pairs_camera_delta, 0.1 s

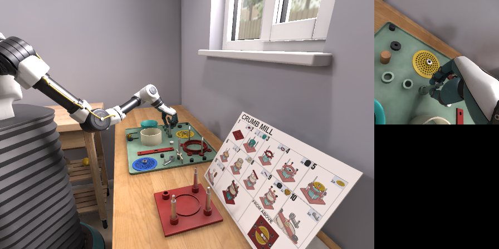R -99 6 1134, -1 93 36, 99 -5 14, 7, tips 15 34 124, 24 54 126, 6 58 125, -10 40 66, -21 39 59. Base. Camera 490, 1 -93 -36

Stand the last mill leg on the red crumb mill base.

position x=+0 y=-3 z=-1 grip=-7 thumb thumb_x=+1 thumb_y=+7 thumb_z=-2 index index_x=-1 index_y=-4 index_z=-1 middle middle_x=+0 middle_y=-1 middle_z=-1 ring ring_x=+0 ring_y=+0 ring_z=-3 little little_x=+0 little_y=+0 little_z=-2 | base forward=+0 left=+0 turn_left=+0.0
